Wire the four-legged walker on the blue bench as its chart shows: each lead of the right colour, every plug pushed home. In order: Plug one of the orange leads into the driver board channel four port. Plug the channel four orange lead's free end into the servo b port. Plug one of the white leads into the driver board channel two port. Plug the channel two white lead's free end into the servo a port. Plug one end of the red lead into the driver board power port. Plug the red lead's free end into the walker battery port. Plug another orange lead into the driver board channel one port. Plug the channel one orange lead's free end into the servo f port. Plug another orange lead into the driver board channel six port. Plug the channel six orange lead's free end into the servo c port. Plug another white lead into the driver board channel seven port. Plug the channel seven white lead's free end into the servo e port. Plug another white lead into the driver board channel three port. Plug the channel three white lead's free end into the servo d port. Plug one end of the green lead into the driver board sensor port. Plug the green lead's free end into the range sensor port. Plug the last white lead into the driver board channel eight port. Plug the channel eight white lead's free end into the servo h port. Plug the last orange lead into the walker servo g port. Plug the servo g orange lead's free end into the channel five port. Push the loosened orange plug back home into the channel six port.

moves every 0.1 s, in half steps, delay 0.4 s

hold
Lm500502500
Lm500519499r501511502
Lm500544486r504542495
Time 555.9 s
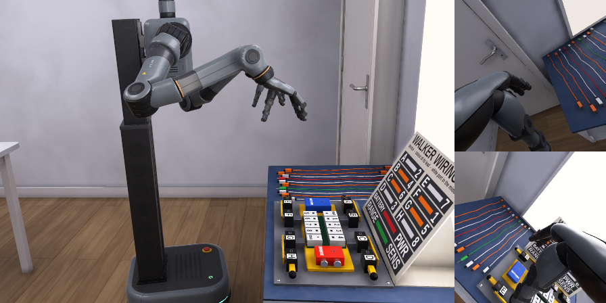C517 R542575583500600500599500512096t517487622i529606624m506607625r482607621e433555574 L540586689499600501401500489096t517513622i529394623m506393625r482393621e456586730

Li500501500m500555464r505563468
Lm500542457r504552450
Lm500518469r501524457
hold
Lm500501494r500501493
Lm500501496r500500495
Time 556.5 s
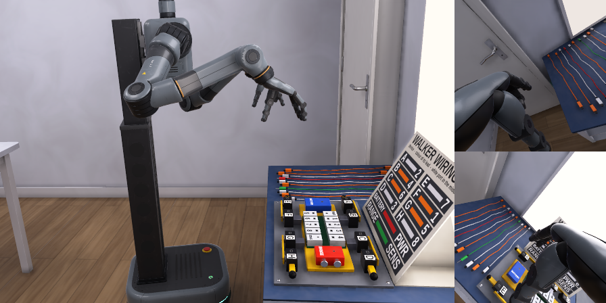C517 R542575583500600500599500512096t517487622i529606624m506607625r482607621e433555574 L540586689499600501401500489076t517513622i529395624m506446600r487449603e456586730

Lr500499496
L502502502500502500500m500500498
L504506504502506500500
L504510508504510500500e509502524
L506514510506514500500e515502535
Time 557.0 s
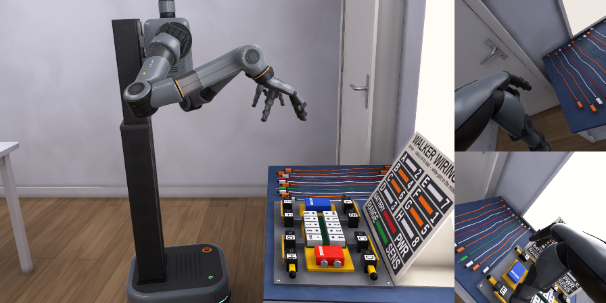C517 R542575583500600500599500512096t517487622i529606624m506607625r482607621e433555574 L540586689500600501401500489071t517513622i529395624m506456576r487461569e456586730

L511516514508518502500e518500541
L513518518508520502500e518498547
L515520523510522502500e520496555
L515522529510526502500e524492565
L517522535512528502500e527488571
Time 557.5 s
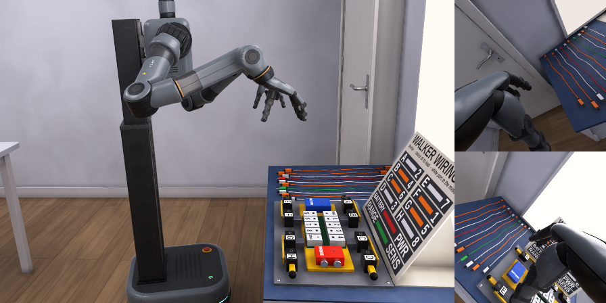C517 R542575583500600500599500512096t517487622i529606624m506607625r482607621e433555574 L541588691500600505400500498071t517513622i529395624m506456575r487460567e458587735

L522520541512530504500e529480577
L524516549514530505500e531472581
L524510557514530505500e531464585
L524506563514530505500e531456591
L525498569514530505500e529444591
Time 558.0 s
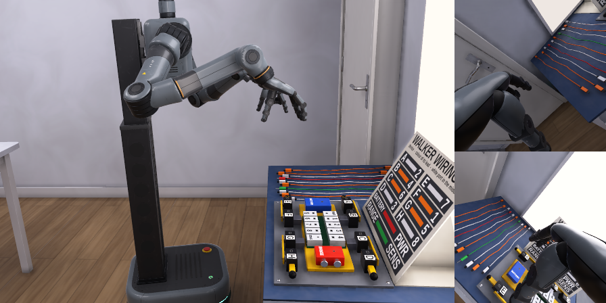C517 R542575583500600500599500512096t517487622i529606624m506607625r482607621e433555574 L546594699500599516402496522071t517513622i529395624m506456575r487460567e464585751

L525488577514530505500e525434591
L523478583512528508500e521424589
L521470585512526508500e517414585
L519458587512524508500e511404582
L515448589510520508500e503400574
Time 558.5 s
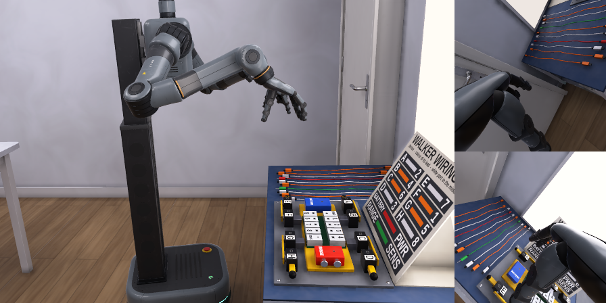C517 R543575583500600500599500512096t517487622i529606624m506607625r482607621e433555574 L553596717501595530413486548071t517513622i529395624m506456575r487460567e473573775

L509438588508518506500e492394566
L503428584506516506500e484390559
L499420580504514504500e476388549
L493414574502512502500e464390541
L487410569502510502500e457390532
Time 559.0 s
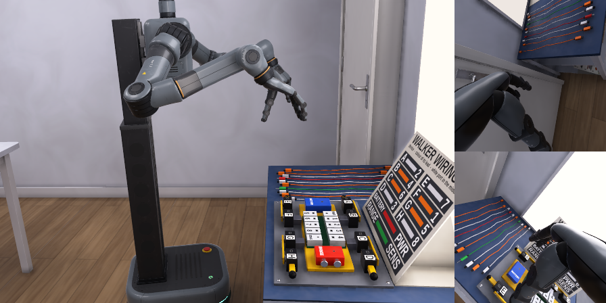C517 R543575583500600500599500512096t517487622i529606624m506607625r482607621e433555574 L558586739503592540426475563071t517513622i529395624m506456575r487460567e477549798

Re498502500 L482408561500506500500e453396522
L478406553498504498500e446408512
L474408545496504496500e440412504
L469412537494504494500e434420498
L467414531494502492500e434432492
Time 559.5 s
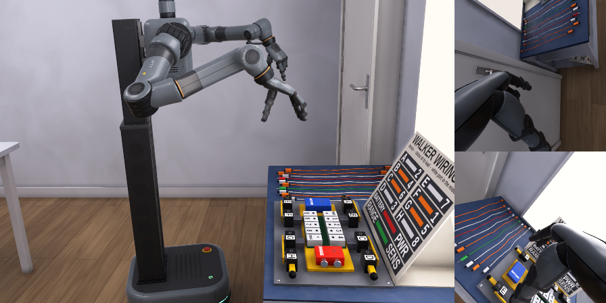C517 R542575583500600500599500512096t517487622i529606624m506607625r482607621e433555574 L556561763507590543436471571071t517513622i529395624m506456575r487460567e468518811

L467418525494500492500e437440486
L467426519494500492500
L468432513494500490500
L470438509494500490500
L472444507494500490500
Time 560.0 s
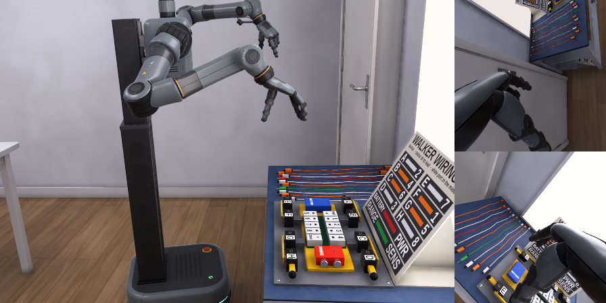C517 R542575583500600500599500512096t517487622i529606624m506607625r482607621e433555574 L549536773513591538437478574071t517513622i529395624m506456575r487460567e451494812

L474452507494498492500
L478460505494498492500
L482468503496500494500
L486474501498500494500
L490482500498500496500
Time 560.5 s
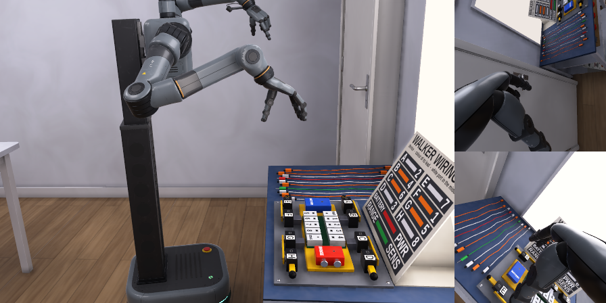C517 R542575583500600500599500512096t517487622i529606624m506607625r482607621e433555574 L540519776523592533435489575071t517513622i529395624m506456575r487460567e433483807

L494490500498500498500
hold
L500500500
L500500500
hold
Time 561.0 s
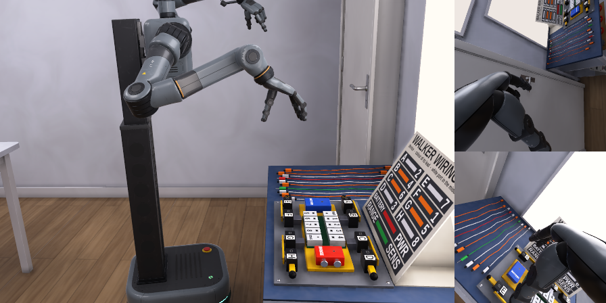C517 R542575583500600500599500512096t517487622i529606624m506607625r482607621e433555574 L537511776528591530435495576071t517513622i529395624m506456575r487460567e425480803

hold
R502498502
R506496504502502498500
R514494507506506494500e504498498
R524490511508508492500e506498496
R533486515512512488500e512498496
R541480520515514485500e514500495
R547474526519514481500e518500495
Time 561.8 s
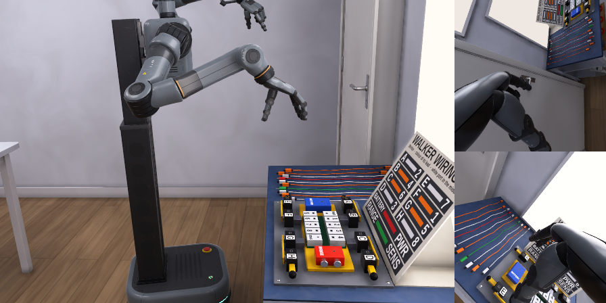C517 R543575583501600501599499512096t517487622i529606624m506607625r482607621e434555574 L536511776528591530435495575071t517513622i529395624m506456575r487460567e425480803

R553468532523516479500e520498493
R557462538527518477500e524498493
R560454544533516475500e526498493
R560446548539514473500e526496493
R560438554543514472500e530496493
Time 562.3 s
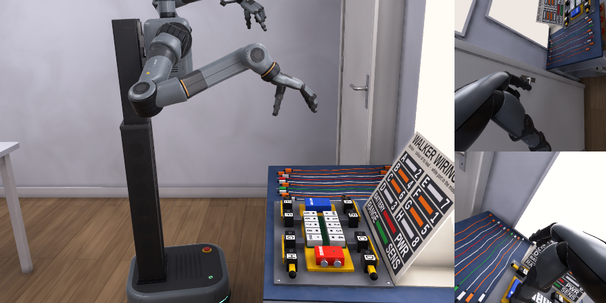C517 R552571588512599511599488501096t517487622i529606623m506607625r482607621e437555572 L536511776528591530435495575071t517513622i529395624m506456575r487460567e425480803

R556432560547510472500e532494493
R551424566551504470500e532492493
R545406572553498466500e536492493
R535374583546488456500e544494494
R512342594530476441500e550494498
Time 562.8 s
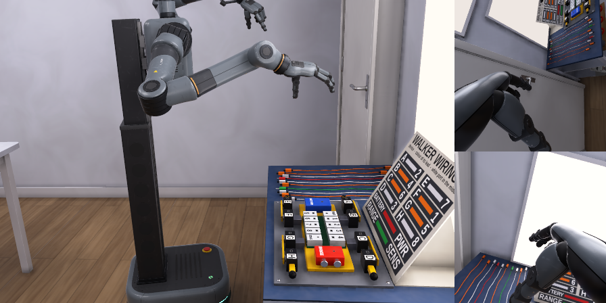C517 R569558601536586537593469479096t517487622i529606623m506607625r482607621e445553570 L536511776528591530435495575071t517513622i529395624m506456575r487460567e425480803

R480332605509468430500e550496500
R448342612493462426500e550498502
R422366615479460425500e548500506
R402394618471460427500e546498506
R390428618463458431500e546494506
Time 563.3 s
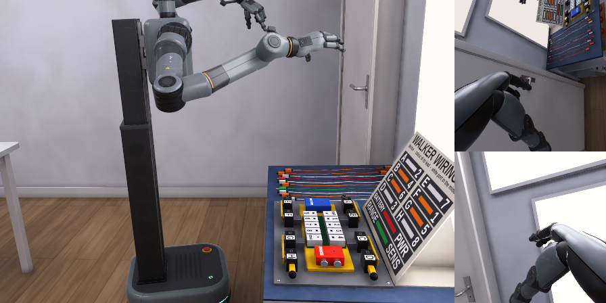C517 R581523625557541571579448467096t517487622i529606623m506607625r482607621e457550568 L536511776528591530435495575071t517513622i529395624m506456575r487460567e425479803

R384464616456458436500e546490506
R384498608450458442500e546492508
R394530596446460448500e544490508
R409558579440466452500e542488508
R426578561436472456500e540486508
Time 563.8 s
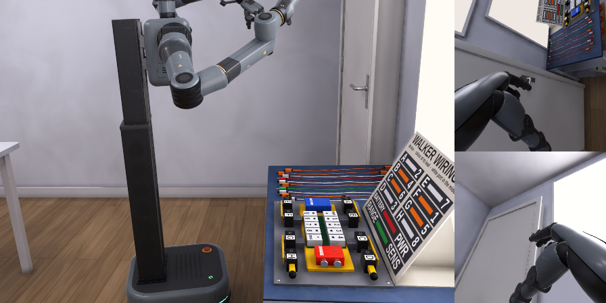C517 R559490657546522586532406506096t517487622i529606623m506607625r482607621e470548568 L536511776528591530435495575071t517513622i529395624m506456575r487460567e425480803

R450590542435480462500e538482507
R471594525435488466500e536480507
R490594508435494468500e534480507
R508586492437502472500e532478507
R521574479441508476500e530478507
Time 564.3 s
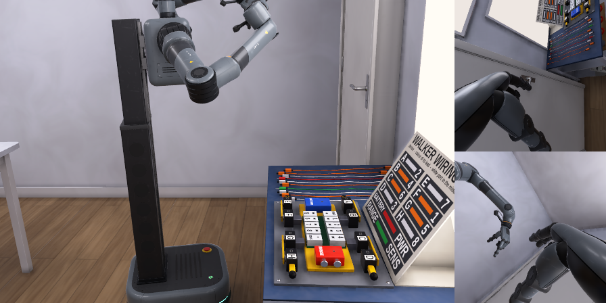C517 R531501682534549581477421557096t517487622i529606623m506607625r482607621e482545570 L536511776528591530435495575071t517513622i529395624m506456575r487460567e425480803

R531562471445512478500e528478507
R537550465451516480500e524480507
R539538463457518482500e522482507
R539526461463518483500e518482505
R537518463467518485500e516482503
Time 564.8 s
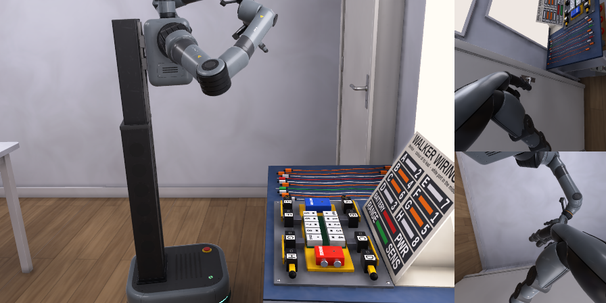C517 R531527681550575542460476589096t517487622i529606623m506607625r482607621e490540572 L536511776528591530435495575071t517513622i529395624m506456575r487460567e425480803

R531512465473518487500e514486507
R525504471480516489500e512490506
R521500477484514491500e510490502
R515500481488510494500e506492500
R508500490494506496500e504496502
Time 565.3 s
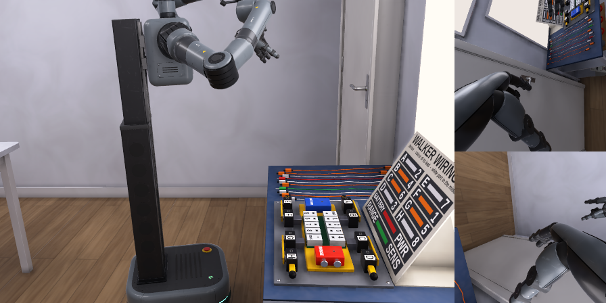C517 R542537669567574502476519595096t517487622i529606623m506607625r482607621e496535574 L536511776528591530435495575071t517513622i529395624m506456575r487460567e425480803

R502500496
hold
hold
hold
R500504500 L500504500
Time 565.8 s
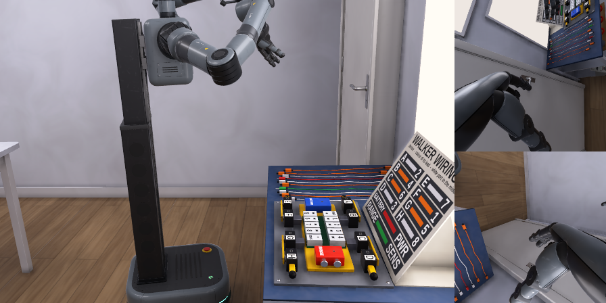C517 R548537663572568485489533594096t517487622i529606623m506607625r482607621e498533574 L536511776528591530435495575071t517513622i529395624m506456575r487460567e425480803

R500512500e502512502 L500514500e500516502
R500524500e504526502 L500526500e500530502
R500536500e502536502 L500536500e500540502
R500544500e500542500 L500542500e498540500
R500552500e496546498 L500552500e498540498
R500550500e498546500 L500550500e498542498
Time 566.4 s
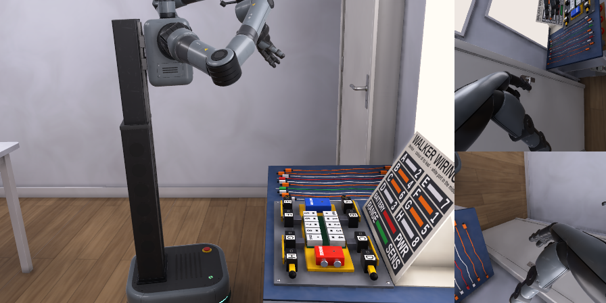C517 R548539663572568484489533594096t517487622i529606623m506607625r482607621e497534574 L536512776528591530435495575071t517513622i529395624m506456575r487460567e425481803

R500546500e500544500 L500546500e498544500
R500544500e500544500 L500542500e500544500
R500542500e502542500 L500542500e500544500
R500544500e500544500 L500544500e500544500
R500544500e502544502 L498544500e500544502
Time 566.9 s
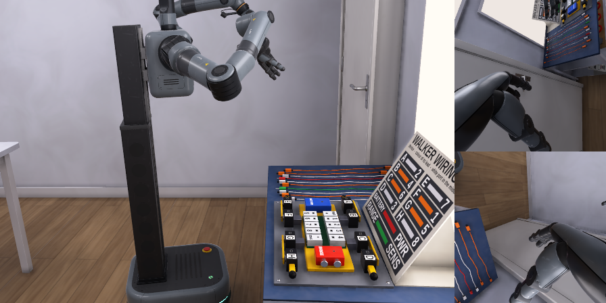C517 R548551663572568484489533594096t517487622i529606623m506607625r482607621e497546574 L536525776528591530435495575071t517513622i529395624m506456575r487460567e424492803

R498540500e502542502 L498540500e500542502
R498538500e502538500 L500538500e500540500
R500544500e500542500 L500544500e500542500
R500544500e500542500 L500542500e500542500
R500540500e502540502 L500540500e500542500
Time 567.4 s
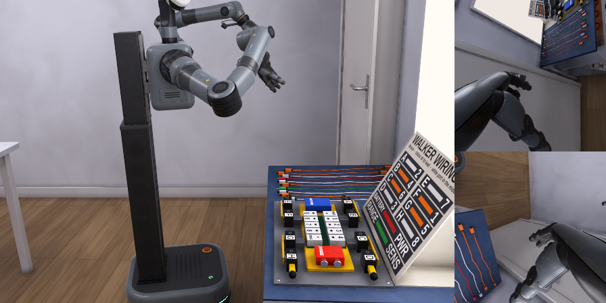C517 R548564663572568484489533594096t517487622i529606623m506607625r482607621e497559574 L536537776528591530435495575071t517513622i529395624m506456575r487460567e424504803

R500538500e502540502 L500540500e500542500
R500536500e504540502 L500536500e502542502
R500526500e506534504 L500526500e504540502
R500514500e504520502 L500514500e502526502
hold
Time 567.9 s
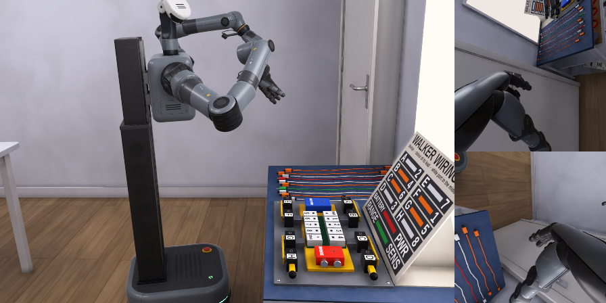C517 R548575663572568484489533594096t517487622i529606623m506607625r482607621e497570574 L536549776528591530435495575071t517513622i529395624m506456575r487460567e424516803

hold
hold
B499500496
B496500489
B493500479
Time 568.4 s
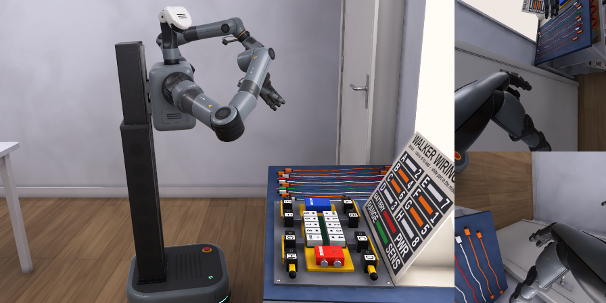C517 R548581663572568484489533594096t517487622i529606623m506607625r482607621e498577574 L536555777528591530435495575071t517513622i529395624m506456575r487460567e425524803

R496500496 L498498496 B491500471
B488500463
B485501456
B483501449
B481501443
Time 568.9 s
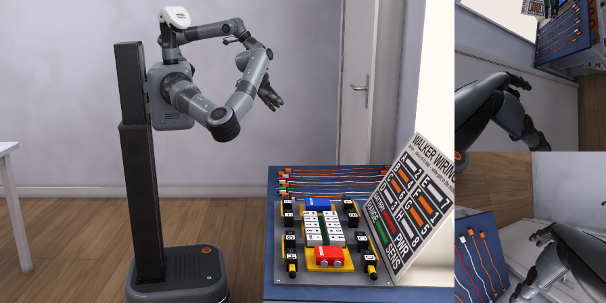C517 R546581659571568482492533594096t517487622i529606623m506607625r482607621e493577572 L538555773529591529437495577071t517513622i529395624m506456575r487460567e427524803

L500500498 B479501438
B478502432
B476502427
R500500498 B475502425
B474502423
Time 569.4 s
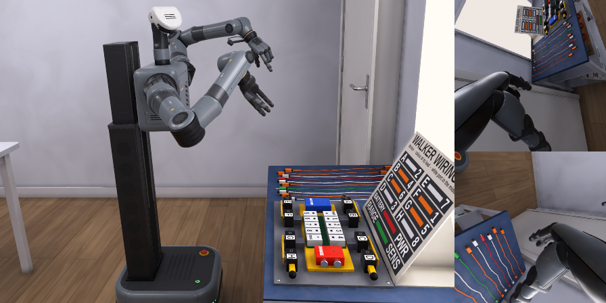C517 R531581639567568470508533594096t517487622i529606623m506607625r482607621e463577563 L543555752533591523452495587071t517513622i529395624m506456575r487460567e439524802

B473502421
B473502420
B473502420
B474502421
L500500500 B474502423
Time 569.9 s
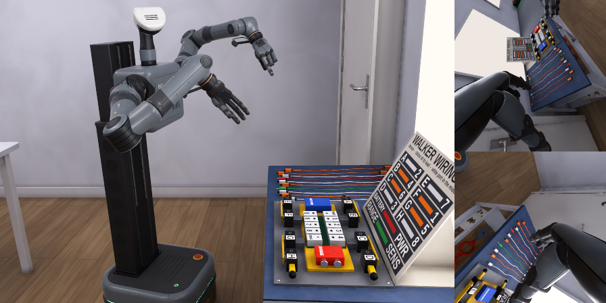C517 R500581613556568453534533588096t517487622i529606623m506607625r482607621e414577559 L544555718538591513478495597071t517513622i529395624m506456575r487460567e459524795

B475502425
B476502429
L500500502 B478502434
B479502440
B481502445
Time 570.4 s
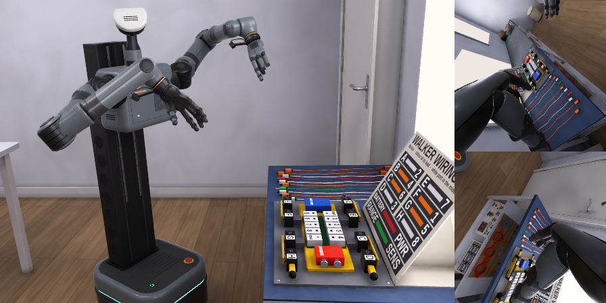C517 R460581595539568438559533573096t517487622i529606623m506607625r482607621e361577571 L534555683541591501509495600071t517513622i529395624m506456575r487460567e476524782

B484501452
B486501459
R502500500 B488501465
L502500502 B491501472
R502500502 B494501480
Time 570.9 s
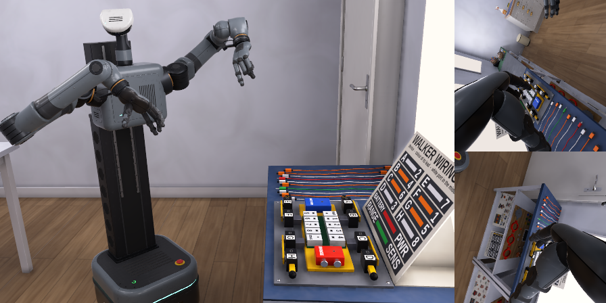C517 R424581591522568430576533556096t517487622i529606623m506607625r482607621e323577592 L518555657540591491533495594071t517513622i529395624m506456575r487460567e487524768

B496501489
L504502500 B500501496
R502500500 B508501499
B518501499
B528501497
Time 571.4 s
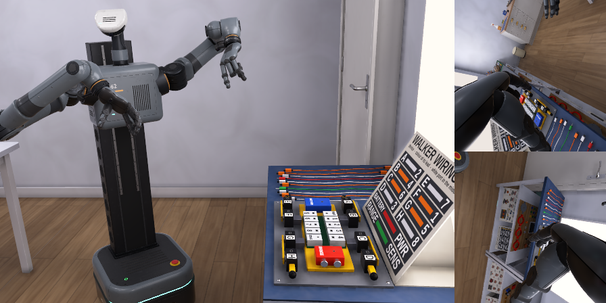C517 R407581593513568428582533546096t517487622i529606623m506607625r482607621e306577605 L508555647538591486545495589071t517513622i529395624m506456575r487460567e490524760

B537500494
B546500493
B553500495
B558500496
L502502498 B562500496
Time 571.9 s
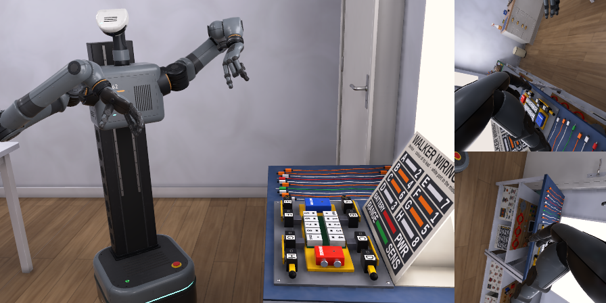C517 R411581588514568428582533547096t517487622i529606623m506607625r482607621e310577599 L512555642538591486544496590071t517513622i529395624m506456575r487460567e493524755

B565499496
B566499496
B566499497
B563499499
B559499500
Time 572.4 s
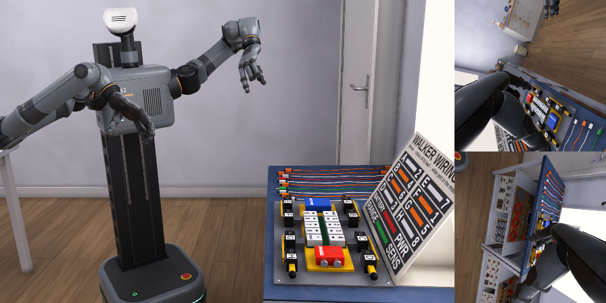C517 R424581564513568428582533546096t517487622i529606623m506607625r482607621e324577573 L524555618538591486545495589071t517513622i529395624m506456575r487460567e508524728

B553499500
B546499501
B539499501
B530499502
B519499502
